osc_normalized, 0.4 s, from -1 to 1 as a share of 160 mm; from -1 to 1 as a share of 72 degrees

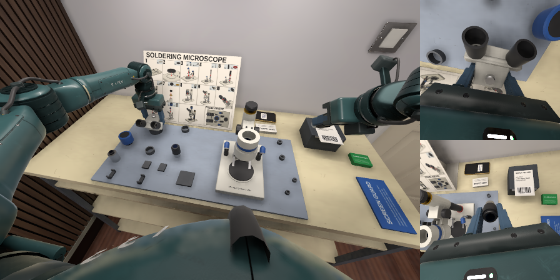R 483 -226 1075, 63 10 -77, 16 -99 0, 30. L 599 339 905, 0 0 -100, 1 100 0, 58. Base. Head 10 46. Camera 109 14 1343, 68 12 -72, 17 -99 0

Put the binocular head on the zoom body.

[0.000, 0.000, 0.000, 0.000, 0.000, 0.000, 1.00, 0.000, 0.000, 0.140, 0.000, 0.000, 0.000, 0.13, 0.000, 0.000, 0.000, 0.000, 0.000]
